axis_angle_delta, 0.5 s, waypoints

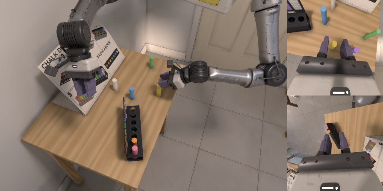R 778 -52 330, 38 37 -85, 27 -92 -28, 26. L 442 45 114, 27 -78 -56, -94 -33 0, 34. Base. Camera 1025 329 867, -50 -33 -80, -55 83 0

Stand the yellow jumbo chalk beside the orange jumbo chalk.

right position: 0.1 0.0 0.0
left position: 0.3 -1.0 -2.2; rotation: -0.10 0.41 -0.91 0.1
base: 0.0 0.0 0.0
